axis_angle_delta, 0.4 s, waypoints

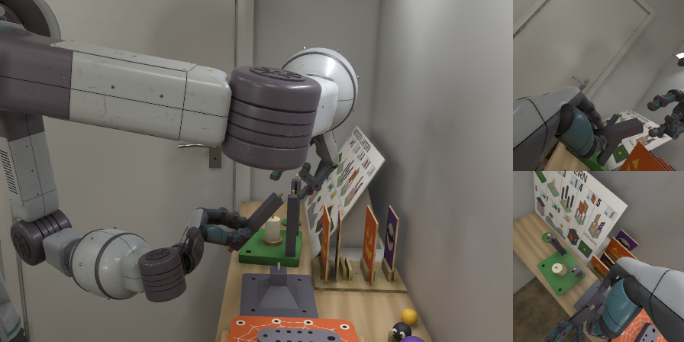R 615 118 1069, -61 8 -79, 79 11 -60, 38, tips 21 17 153, 21 98 155, 9 54 93. L 504 125 964, 93 34 -17, 28 -91 -30, 16, tips 22 -39 153, 29 -72 153, 6 -79 155. Base. Camera 335 -972 1414, 17 95 -27, 98 -17 2

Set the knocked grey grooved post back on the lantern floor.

right position: -1.0 0.2 -1.4; rotation: -0.19 0.36 0.91 0.1; gripper: 3.0; thumb: 0.0 0.7 0.0; index: 0.0 -0.5 0.0; middle: 0.0 0.0 0.0
left position: 0.0 0.0 0.0; gripper: 0.1; thumb: -0.1 -1.9 -0.6; index: 0.0 0.8 -0.3; middle: 0.1 1.4 -0.6
base: 0.0 0.0 0.0
